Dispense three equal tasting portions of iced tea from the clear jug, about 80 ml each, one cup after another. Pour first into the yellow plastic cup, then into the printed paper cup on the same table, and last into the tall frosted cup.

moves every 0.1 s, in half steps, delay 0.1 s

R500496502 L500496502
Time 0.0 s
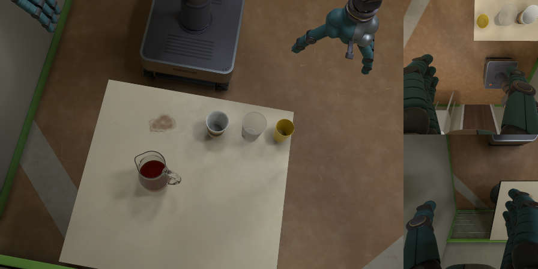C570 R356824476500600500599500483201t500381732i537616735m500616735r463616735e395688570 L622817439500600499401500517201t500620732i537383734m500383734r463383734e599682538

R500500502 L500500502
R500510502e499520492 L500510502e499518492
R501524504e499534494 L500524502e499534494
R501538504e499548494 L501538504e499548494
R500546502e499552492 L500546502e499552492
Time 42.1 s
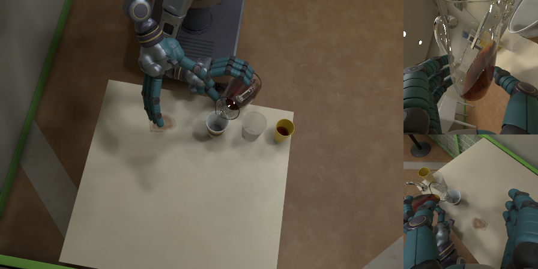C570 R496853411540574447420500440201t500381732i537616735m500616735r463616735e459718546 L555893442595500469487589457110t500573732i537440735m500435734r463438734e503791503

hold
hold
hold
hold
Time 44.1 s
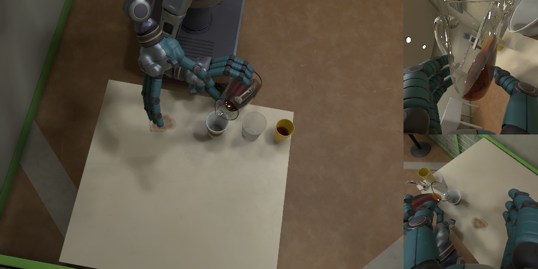C570 R496853411540574447420500440201t500381732i537616735m500616735r463616735e459718546 L555891442595497469491593463110t500573732i537440735m500435734r463438734e503791503

L500480502503500495500
L500482502504498497500
L500484502502498498500
L502484502502500498500
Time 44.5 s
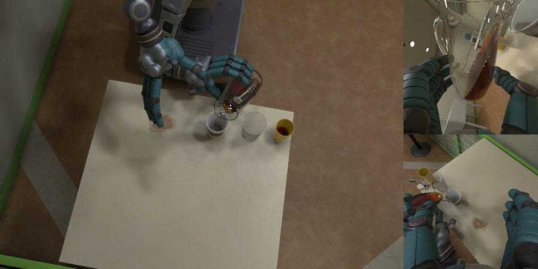C570 R496853411540574447420500440201t500381732i537616735m500616735r463616735e459718546 L555888442595496470494594468110t500573732i537440735m500435734r463438734e503789504

L500486502502500498500
L500486502502500498500
L500488502
L500488502500500498500e492506503
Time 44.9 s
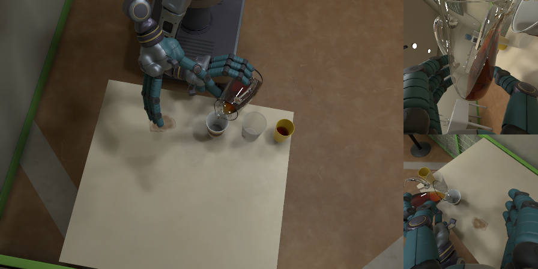C570 R496853411540574447420500440201t500381732i537616735m500616735r463616735e459718546 L555887442595495469495595470110t500573732i537440735m500435734r463438734e502789504

L500488502500500498500e481506509
L500488502e478504512
L498488502500500500500e480500512
hold
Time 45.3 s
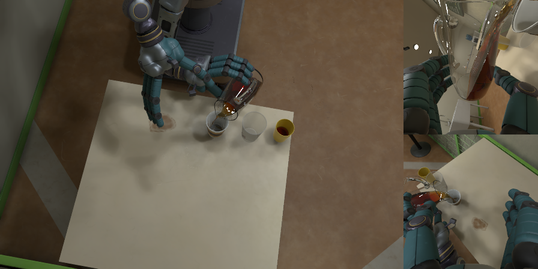C570 R496853411540574447420500440201t500381732i537616735m500616735r463616735e459718546 L555886442595494470497596471110t500573732i537440735m500435734r463438734e499789506

hold
hold
hold
hold
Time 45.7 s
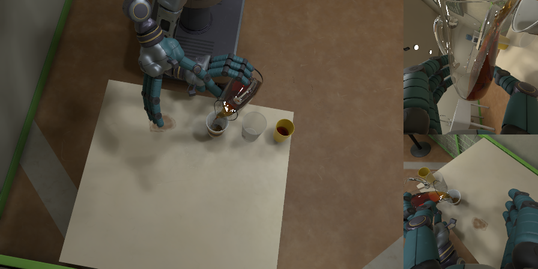C570 R496853411540574447420500440201t500381732i537616735m500616735r463616735e459718546 L555886442595494470497596472110t500573732i537440735m500435734r463438734e498789506

hold
hold
hold
hold
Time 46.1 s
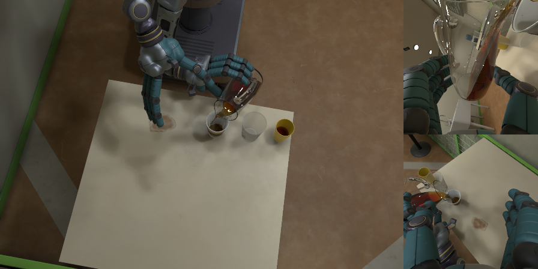C570 R496853411540574447420500440201t500381732i537616735m500616735r463616735e459718546 L555886442595494469497596472110t500573732i537440735m500435734r463438734e498789506

hold
hold
hold
hold
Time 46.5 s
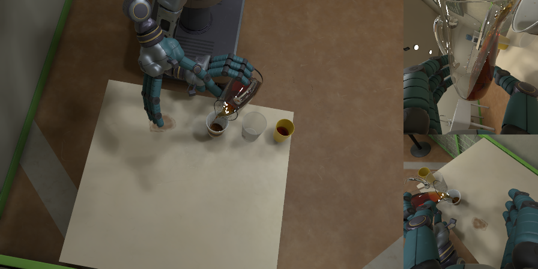C570 R496853411540574447420500440201t500381732i537616735m500616735r463616735e459718546 L555886442595494470497596471110t500573732i537440735m500435734r463438734e498789506

hold
hold
hold
hold
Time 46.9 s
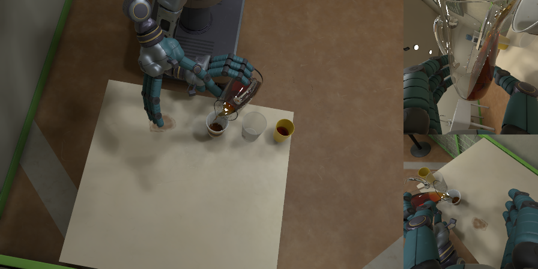C570 R496853411540574447420500440201t500381732i537616735m500616735r463616735e459718546 L555886442595494470497596471110t500573732i537440735m500435734r463438734e498789506

hold
hold
hold
hold
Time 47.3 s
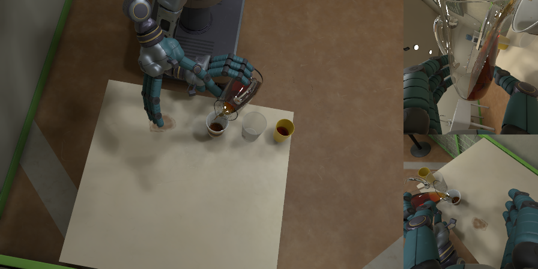C570 R496853411540574447420500440201t500381732i537616735m500616735r463616735e459718546 L555886442595494470497596471110t500573732i537440735m500435734r463438734e498789506

hold
hold
hold
hold
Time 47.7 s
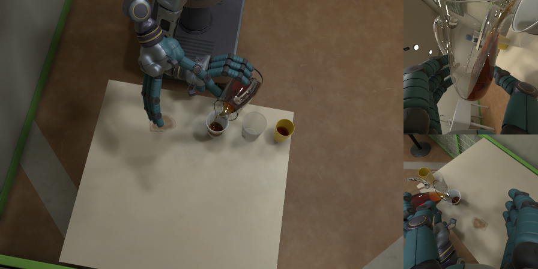C570 R496853411540574447420500440201t500381732i537616735m500616735r463616735e459718546 L555886442595494470497596471110t500573732i537440735m500435734r463438734e498789506

hold
hold
hold
hold
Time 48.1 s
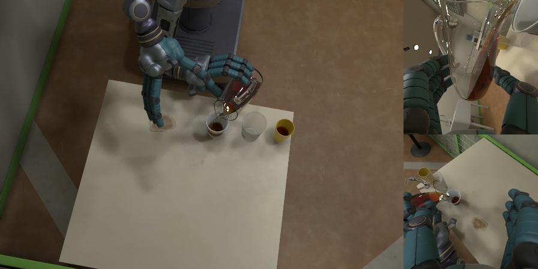C570 R496853411540574447420500440201t500381732i537616735m500616735r463616735e459718546 L555886442595494470497596471110t500573732i537440735m500435734r463438734e498789506

hold
hold
hold
hold
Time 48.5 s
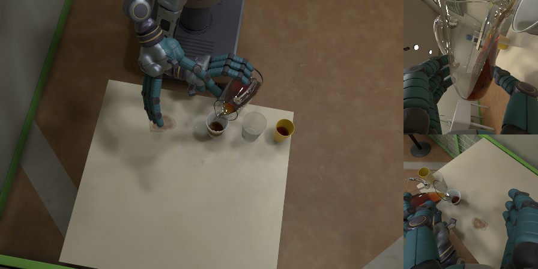C570 R496853411540574447420500440201t500381732i537616735m500616735r463616735e459718546 L555886442595494470497596471110t500573732i537440735m500435734r463438734e498788506

hold
hold
hold
hold
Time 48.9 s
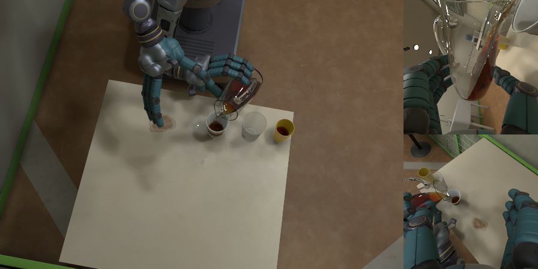C570 R496853411540574447420500440201t500381732i537616735m500616735r463616735e459718546 L555886442595494470497596471110t500573732i537440735m500435734r463438734e498788506

hold
hold
hold
hold
